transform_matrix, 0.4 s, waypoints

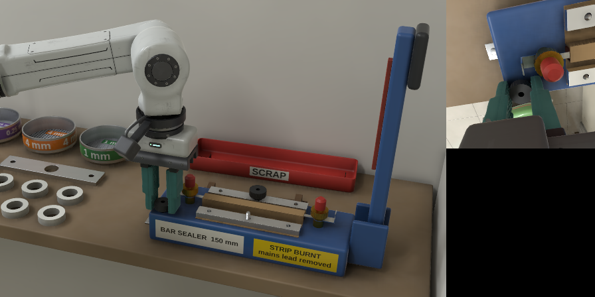R 744 -254 67, 0 0 -100, -18 -98 0, 25. Camera -92 -416 618, 88 8 -48, 10 -99 3
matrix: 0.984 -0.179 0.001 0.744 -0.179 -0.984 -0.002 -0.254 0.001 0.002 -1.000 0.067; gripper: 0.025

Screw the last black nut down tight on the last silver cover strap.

matrix: 0.987 -0.162 0.000 0.744 -0.162 -0.987 -0.002 -0.255 0.001 0.002 -1.000 0.088; gripper: 0.000
